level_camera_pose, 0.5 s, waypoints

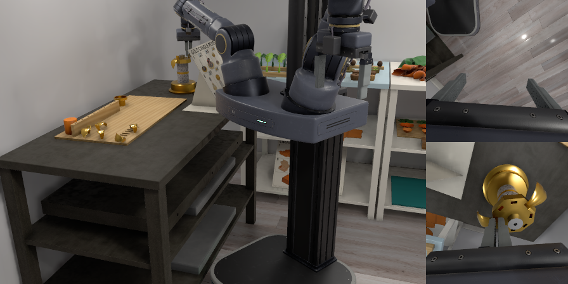R -129 393 2270, -3 98 21, -99 0 -15, 4. L 270 252 983, 0 100 0, 54 0 -84, 110. Base. Camera 581, -1 35 94, 100 3 0
R468598818497598521401500485004 L568563496500600500554500416110 B500500500

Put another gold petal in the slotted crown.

R468599818496598521401500485019 L567563496500600500554500416110
